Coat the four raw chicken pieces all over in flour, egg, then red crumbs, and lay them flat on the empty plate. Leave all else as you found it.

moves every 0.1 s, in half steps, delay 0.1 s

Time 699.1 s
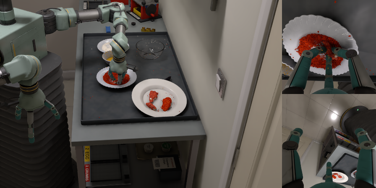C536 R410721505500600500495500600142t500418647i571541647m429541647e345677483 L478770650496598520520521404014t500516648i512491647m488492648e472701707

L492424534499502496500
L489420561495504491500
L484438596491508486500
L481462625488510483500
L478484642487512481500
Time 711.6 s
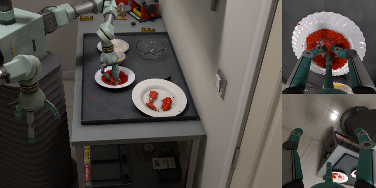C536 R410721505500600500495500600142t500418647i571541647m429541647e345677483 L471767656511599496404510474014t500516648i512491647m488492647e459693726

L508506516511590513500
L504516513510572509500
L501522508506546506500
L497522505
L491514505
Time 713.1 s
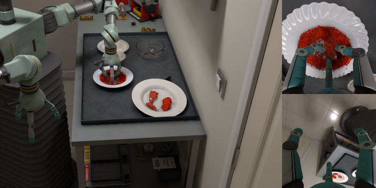C536 R410721505500600500495500600142t500418647i571541647m429541647e345677483 L469771660500600500407500536040t500529646i525486646m476486646e459693727

Lt500499500i499500500
hold
hold
L500498500
hold
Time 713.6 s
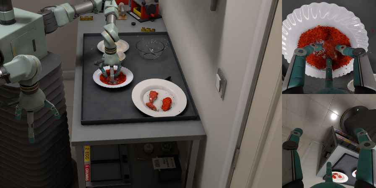C536 R410721505500600500495500600142t500418647i571541647m429541647e345677483 L469771660500600500407500536042t500529646i525485646m475486646e459693727

hold
hold
hold
L501476504
L508456510
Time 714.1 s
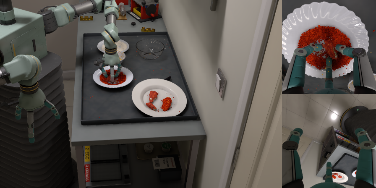C536 R410721505500600500495500600142t500418647i571541647m429541647e345677483 L469771660500600500407500536042t500529646i525485646m475486646e459693727

L515434518
L519430525
L515444520
hold
hold
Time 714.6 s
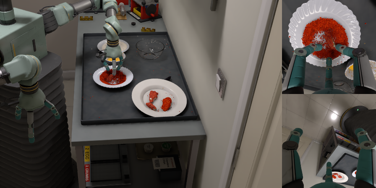C536 R410721505500600500495500600142t500418647i571541647m429541647e345677483 L472761663500600500407501536042t500529646i525485646m475486646e455690731

hold
hold
hold
hold
hold
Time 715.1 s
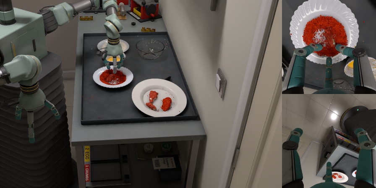C536 R410721505500600500495500600142t500418647i571541647m429541647e345677483 L472759664500600500407500536042t500529646i525485646m475486646e455690731

hold
hold
hold
hold
hold
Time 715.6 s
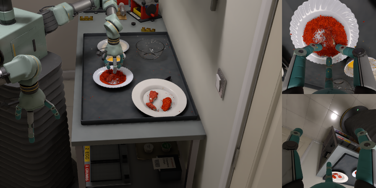C536 R410721505500600500495500600142t500418647i571541647m429541647e345677483 L472759664500600500407500536042t500529646i525485646m475486646e455690731

hold
hold
hold
hold
hold
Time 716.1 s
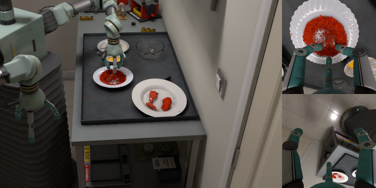C536 R410721505500600500495500600142t500418647i571541647m429541647e345677483 L472759664500600500407500536042t500529646i525485646m475486646e455690731

hold
hold
hold
hold
hold
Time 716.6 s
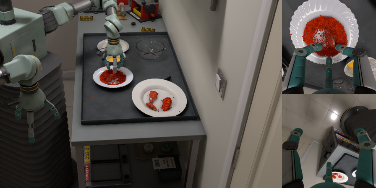C536 R410721505500600500495500600142t500418647i571541647m429541647e345677483 L472759664500600500407500536042t500529646i525485646m475486646e455690731

hold
hold
hold
hold
hold
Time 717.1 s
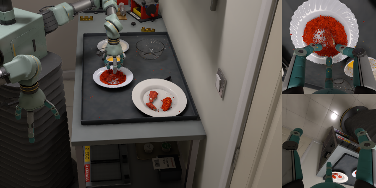C536 R410721505500600500495500600142t500418647i571541647m429541647e345677483 L472759664500600500407500536042t500529646i525485646m475486646e455690731

hold
hold
hold
hold
hold
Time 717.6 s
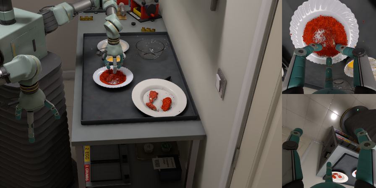C536 R410721505500600500495500600142t500418647i571541647m429541647e345677483 L472759664500600500407500536042t500529646i525485646m475486646e455690731

hold
hold
hold
hold
hold
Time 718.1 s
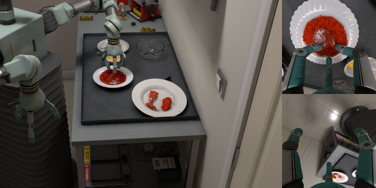C536 R410721505500600500495500600142t500418647i571541647m429541647e345677483 L472759664500600500407500536042t500529646i525485646m475486646e455690731

hold
hold
hold
hold
hold
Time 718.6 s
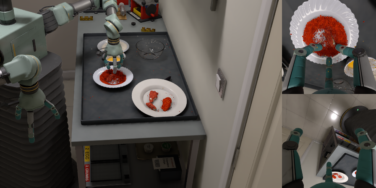C536 R410721505500600500495500600142t500418647i571541647m429541647e345677483 L472759664500600500407500536042t500529646i525485646m475486646e455690731

hold
hold
hold
L489514491500498500500t500504500i503498500m497498500e511494488
L479530482500496500500
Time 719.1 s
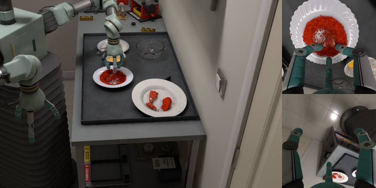C536 R410721505500600500495500600142t500418647i571541647m429541647e345677483 L472759664500600500407500536042t500529646i525485646m475486646e455690731

L475548477500494500500
L476556479
L485552486500496500500
L489542493t500496500i497502500m503502500
L495524497i496502500m504502500
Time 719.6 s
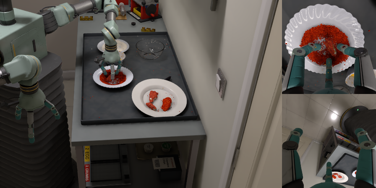C536 R410721505500600500495500600142t500418647i571541647m429541647e345677483 L469768660500600500406500533049t500533646i528484646m472484646e458691727

L496512501t500496500i496502500
Lt500496500i496502500m504502500
Lt500496500i496502500
Lt500496500i496503500m503502500
Lt500496500i496503500m504502500
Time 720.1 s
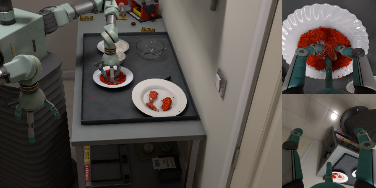C536 R410721505500600500495500600142t500418647i571541647m429541647e345677483 L468772660500600500405500533037t500526646i523487646m477486646e459692727

Lt500496500i496503500
Lt500496500i496502500m504502500
Lt500496500i496502500m504502500
Lt500495500i495503500m504502500
Lt500495500i495503500m504503500
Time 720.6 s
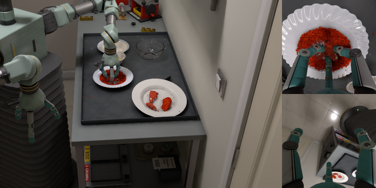C536 R410721505500600500495500600142t500418647i571541647m429541647e345677483 L468772660500600500405500533027t500521647i518489647m481489646e459692727

Lt500494500i494504499m504503500
Lt500494500i494504499m505503500
Lt500498499i493505499m506504499
Li497502499m507504499
Lm507505498
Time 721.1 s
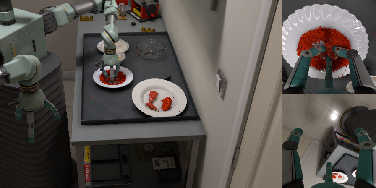C536 R410721505500600500495500600142t500418647i571541647m429541647e345677483 L468771660500600500405500533021t500518648i515490648m484490648e459692727

Li498502498m505503499
Lt500493497i492506496m507504496
Li491506496
hold
L496498501
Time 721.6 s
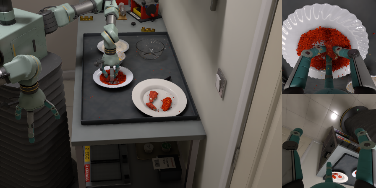C536 R410721505500600500495500600142t500418647i571541647m429541647e345677483 L468772660500600500405500532017t500519647i514492648m487492647e459692727

hold
hold
L496500501
hold
hold
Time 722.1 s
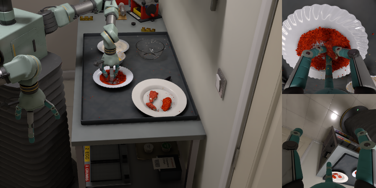C536 R410721505500600500495500600142t500418647i571541647m429541647e345677483 L468772660500600500405500533017t500519647i513492647m487492647e459692727

hold
hold
hold
hold
hold
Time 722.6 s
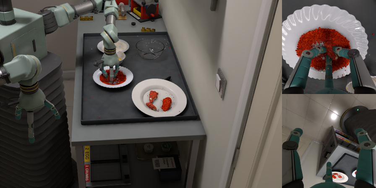C536 R410721505500600500495500600142t500418647i571541647m429541647e345677483 L468772660500600500405500533016t500518647i513492647m487492647e459692727

L498496501
L498490501
L498482501
L499472503499496498500
L499464503503488497500
